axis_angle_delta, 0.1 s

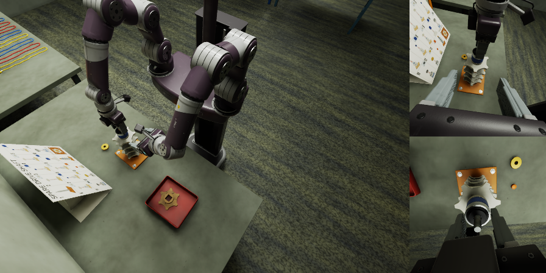R 388 -165 251, -1 0 -100, 7 -100 -1, 46. L 395 0 334, -2 -82 -57, -100 2 0, 72. Base. Camera 585 408 1001, -45 -27 -85, -57 82 4

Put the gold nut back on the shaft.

right position: 0.0 0.0 1.5
left position: 0.0 0.0 0.0
